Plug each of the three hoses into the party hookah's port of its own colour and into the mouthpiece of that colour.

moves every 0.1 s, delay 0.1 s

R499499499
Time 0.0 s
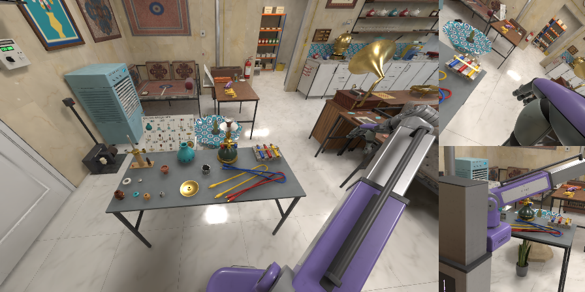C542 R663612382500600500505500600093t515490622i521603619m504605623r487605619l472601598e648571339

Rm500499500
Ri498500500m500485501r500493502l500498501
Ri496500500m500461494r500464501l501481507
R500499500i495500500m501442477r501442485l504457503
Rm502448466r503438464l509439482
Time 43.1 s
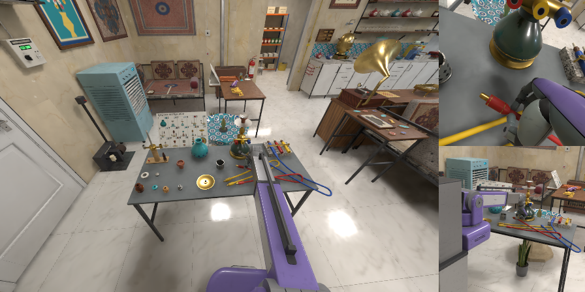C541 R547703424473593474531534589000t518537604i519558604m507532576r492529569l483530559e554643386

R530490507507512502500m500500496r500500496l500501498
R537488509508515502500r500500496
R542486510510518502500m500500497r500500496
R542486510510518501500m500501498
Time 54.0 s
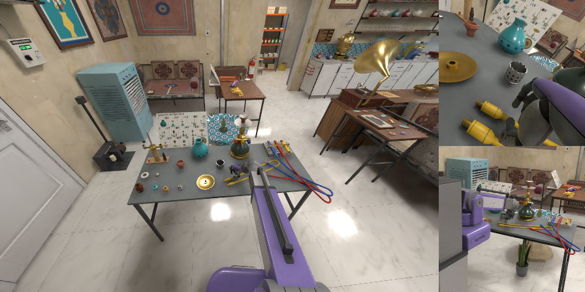C541 R524706410479597489457501590006t518530604i518566605m506536587r491531578l482532570e549652367

R499503499498500498500
R497508499496500497500
R496514499495500496500
R496516500496500496500
R498515500
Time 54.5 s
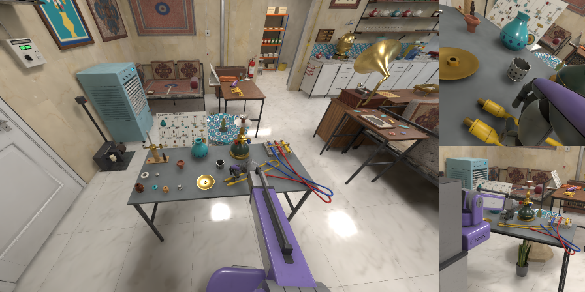C541 R523711409483597484457507590006t518530604i518566605m506536587r491531578l482532570e546655370

R500511500499500499500
R501506499
hold
R500502499
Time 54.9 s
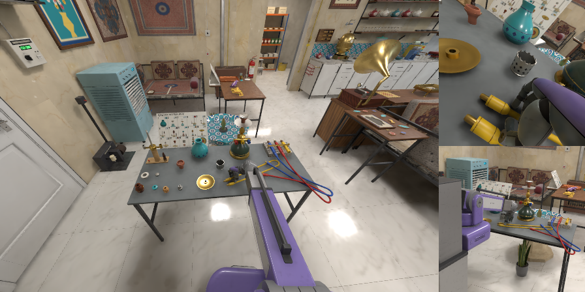C541 R523714410485597482457510590006t518530604i518566605m506536587r491531578l482532570e546657371

Rt500502500i500498499
Rt499505501i500495499
Rt500505500
Ri501495499
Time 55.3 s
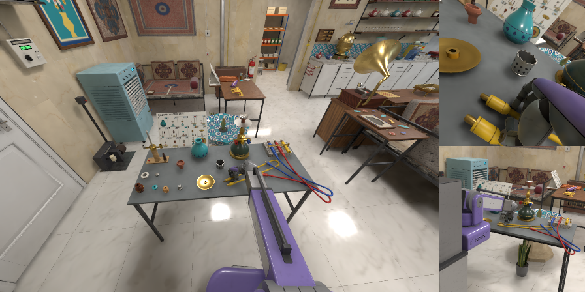C541 R523714410485597482457510590004t518531605i518563605m506536587r491531578l482532570e545656371

Ri501495499
Rt500503500i501495499
R500500500t500499500i501495499
R500492500i501495499
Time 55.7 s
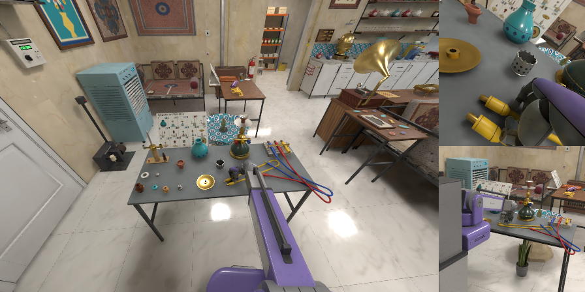C541 R523714410485597482457510590000t518532605i519557604m506536587r491531578l482532570e545656371

R500483500i501495499
R501476499500500503500i500495498
R502475499498500505500i500496498
R502483499t501510496i501494495m500499498r500500498l501500499
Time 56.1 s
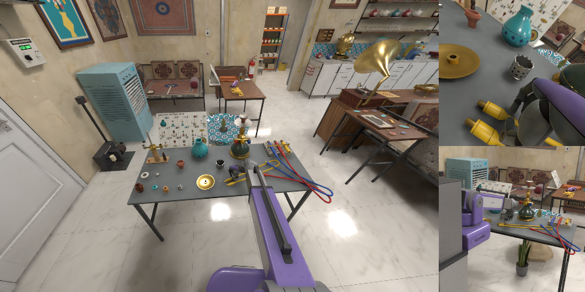C541 R523708409483597482457509590000t518531604i520551602m506536587r491531578l482532570e547650371

R501493500499499502500t500502500i500502501m500500501r500501500l501500501
Rt500504500m500500501
Rt499503501r500500501
R500499499
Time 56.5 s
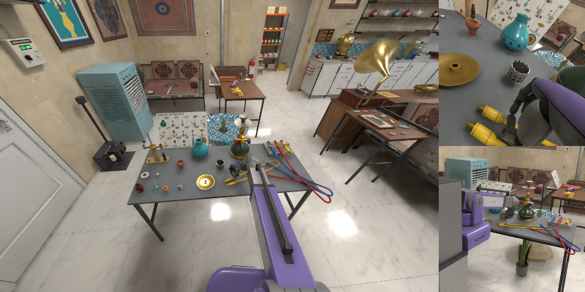C541 R523705410481596480456509589000t518536604i520552602m506536587r491532578l482532571e548649371

R500499499499500499500t500502500i499505501
R500500499496500497500i499505501
R500500499494499495500t500499500i499505501
R501500499492499494500t500497500i499504501
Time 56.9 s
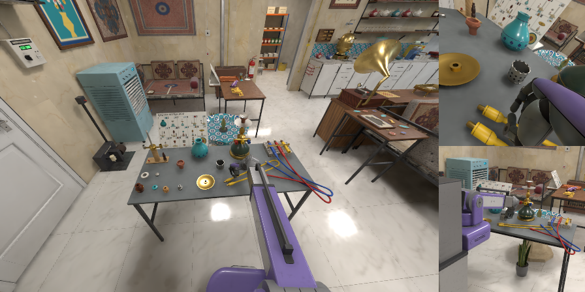C541 R523705409483596477457514589000t518539604i519557603m506536587r492532579l482532571e546649373

R501500499492499494500
R501501500492499494500t500496501i499503501
R500501499492498494500t500497500
R500501499491499494500t500496501i499504501
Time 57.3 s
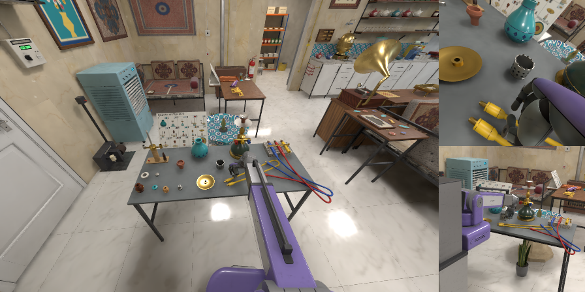C541 R523706409491594467457527586000t518535604i519560604m506536587r492532579l482532571e543647379

R500505499492499495500t500498499i500503500
R501513499495499496500t500497500i500503500
R501519499497499498500
R501519499499500499500
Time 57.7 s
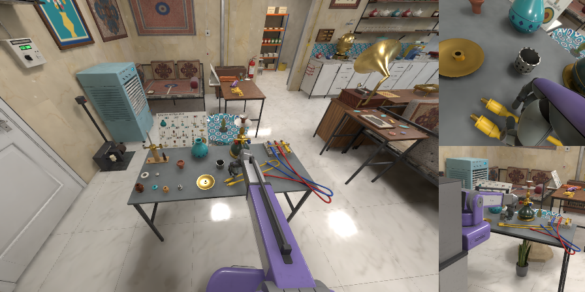C541 R523709408498591458458537583003t518532604i518564605m506536587r492532579l482532571e541650383

R500513500
R500506499
hold
R501499499
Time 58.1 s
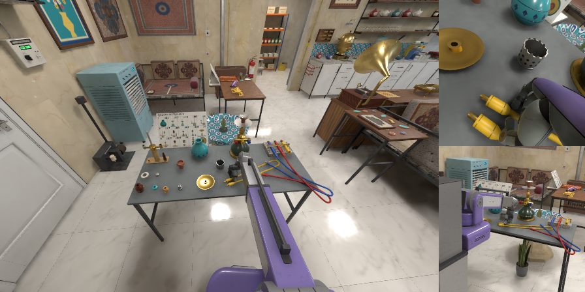C541 R523714408498590457458538582004t518531604i518564605m506536587r492532579l482532571e540653383

Rt500504500i500497500
Rt500505500i500495500
Ri500495499
Rt500503500i501495499
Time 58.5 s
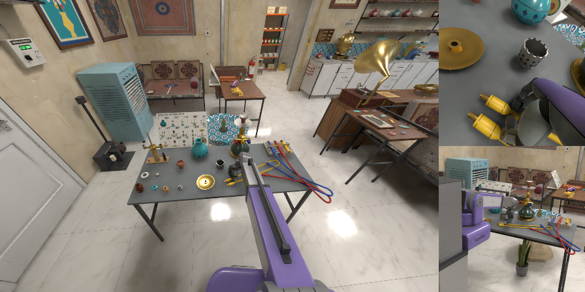C541 R523714408498591458458538582000t518535604i519560605m506536587r492532579l482532571e540653383

Ri501495499
Rt500502500
Rt500503500i501494498
Rt500504500i501496498
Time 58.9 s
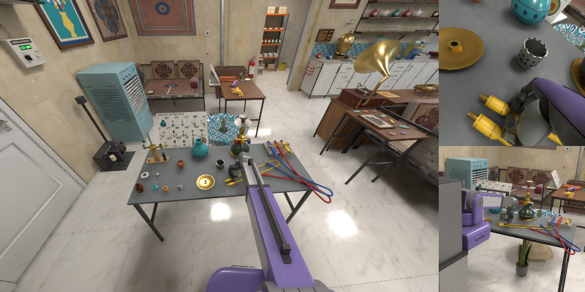C541 R523714408498591458458538582000t518536605i519559606m506536587r492532579l482532571e540653383

Rt501508495i502491493m500500498r500499497l500500498
Rt502516490i504483487m500498496r500499496l501499497
Rt503522484i505478481m500498496r500499496l502499496
Rt502521485m500498496r500499496l502500496
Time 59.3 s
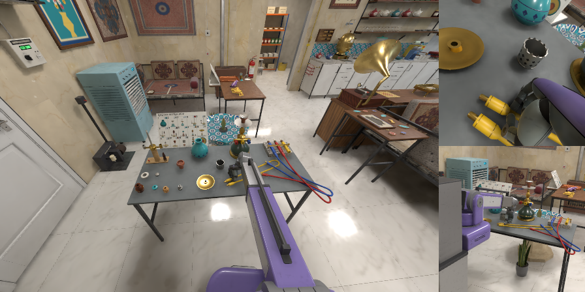C541 R523714408498591458458538582000t518537604i519558605m506535584r492531576l482531568e540653383

Rm500498496r500499496l502500496
Rm500498496r500499496l501499496
R501491500499500501500m500499496r500499496l501499496
R501479500499500503500m500499496r500499496l501499496
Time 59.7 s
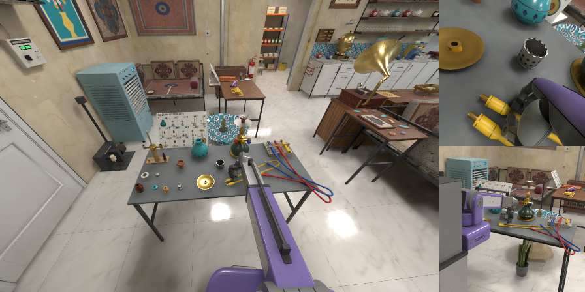C541 R523713408498590457458538582000t518537604i519558605m506533579r492529572l483530563e541652384

R503471502500505506500m500499496r500499496l501500497
R505469504502511508500m500499496r500499496l500500497
R507473506503516508500m500499496r500499496
R507478507505517507500t503521485m500500496r500500496
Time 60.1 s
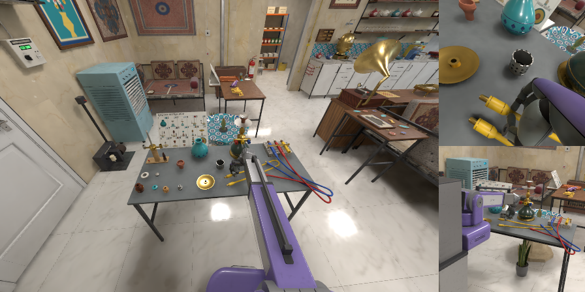C541 R524702410485590460465533588000t518537604i519558605m507532575r492528568l483530559e545645382

R507481507506518506500l500501499
R507483507506519506500m500501498r500500497
R507483507506520506500m500501498r500500497
R507483507507519506500m500501498l501500500
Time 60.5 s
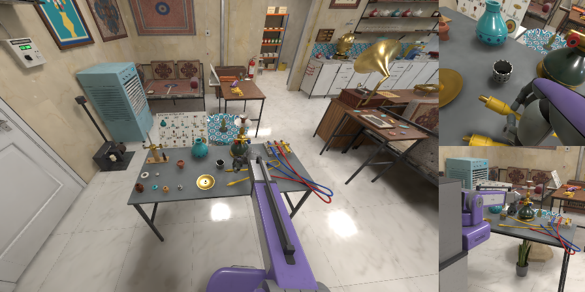C541 R526696414468591473486524596000t518538604i519558605m507532571r492528565l483531557e549641376

R506482506507519505500
R506482506507519504500
R506483506507519504500
R506483506508519503500
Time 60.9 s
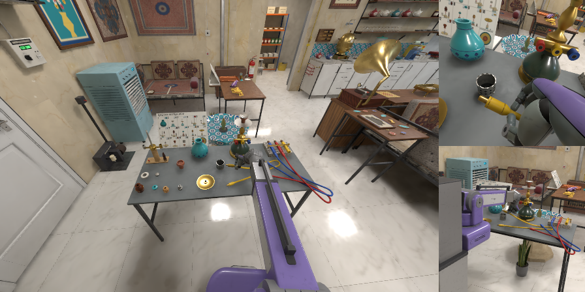C541 R528689417458590491511515598000t518538604i519558605m507533570r492528564l483531557e549638369

R505484506508520503500
R505484506508520502500
R506485506507520502500t503520486i505480483r499501498
R507486506506520501500t503521485i506479482
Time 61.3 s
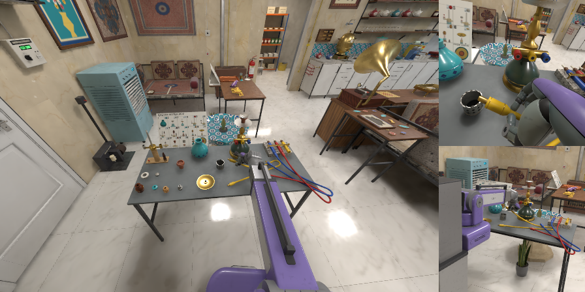C541 R530683421455588512536506593000t518538604i519558605m507533570r492528564l483531557e546636363

R509489507505520501500i505479482
R510492508504520500500
R512496509503521500500
R514498509502521499500
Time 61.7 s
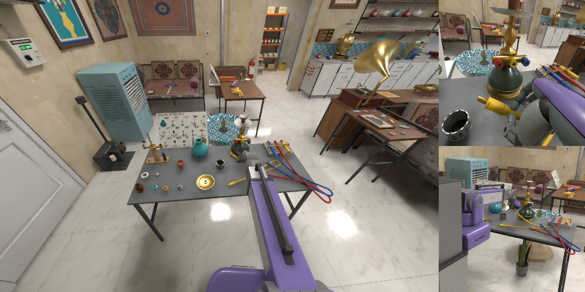C541 R534680425459587529560501580000t518538604i519558605m507533570r492529564l483531556e541635361

R516500509501522499500
R516501509500522499500
R517503510499522499500
R517503510499521499500
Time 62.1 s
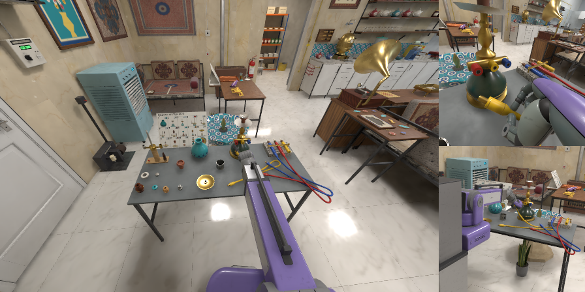C541 R540680429470587540580501559000t518538604i519558605m507533570r492529564l483531556e537636365

R517502510499521499500
R517502510500521500500
R516502511500521500500
R515503512500521500500
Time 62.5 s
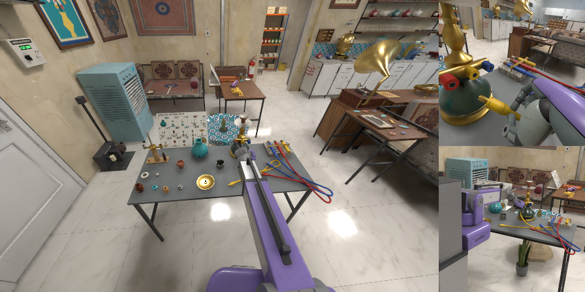C541 R547682434482587546594501535000t518538604i519558605m507533570r492529564l483531556e534637373

R510503517499516499500
R503504523
R499503519499503500500
R499501509500501500500
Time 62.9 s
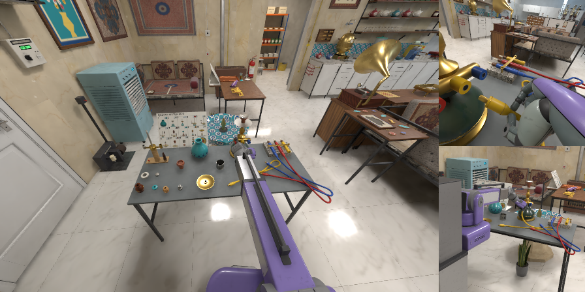C541 R549683442489587547598501521000t518538604i519558605m507533570r492529564l483531556e531638384

hold
hold
hold
R502497506
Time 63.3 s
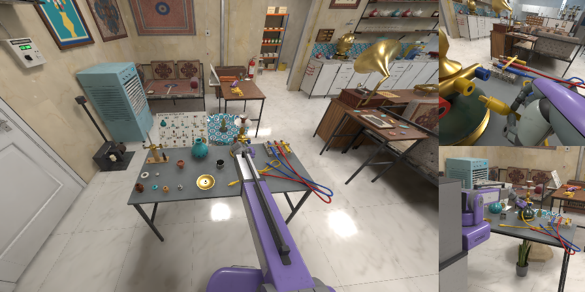C541 R549683442490587548598500520000t518538604i519558605m507533570r492529564l483531556e530638384

R502495512
R502495513
R501497508
R501498505
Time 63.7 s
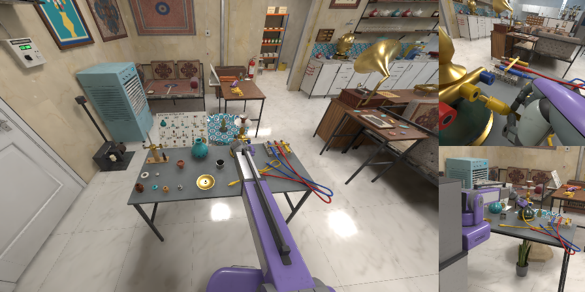C541 R549682446490587547598500520000t518538604i519558605m507533570r492529564l483531556e531637389

R500498503
R500498504499500500500
R500498504498501500500
R500498503
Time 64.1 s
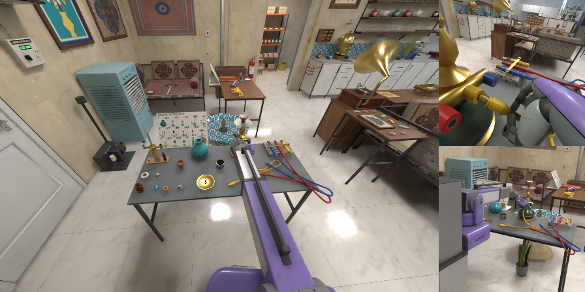C541 R549682448490588546598501520000t518538604i519558605m507533570r492529564l483531556e530637391

hold
hold
hold
hold
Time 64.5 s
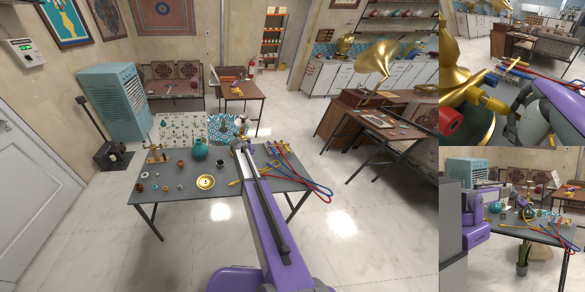C541 R549682449490588546598501519000t517538604i519558605m507533570r492529564l483531556e530636392

R499496500494504499500
R497492499487508499500
R495490500483510499500
R494489501483510499500t503520486
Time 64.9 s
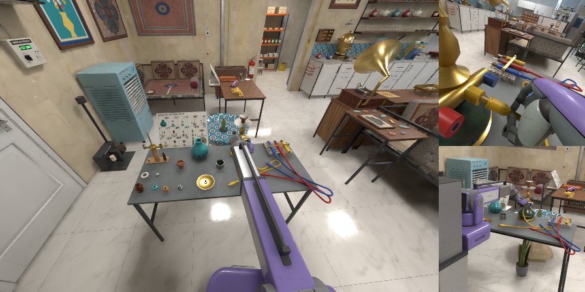C541 R548680448495594534599502511000t517538604i519558605m507533570r492529564l483531556e526632399

R494489503483510499500t503519487i505480484r500500499
R494488504483510499500t502517488i504481485m500500501
R495492506489507499500t503518487l500500502
R497496507i505480484
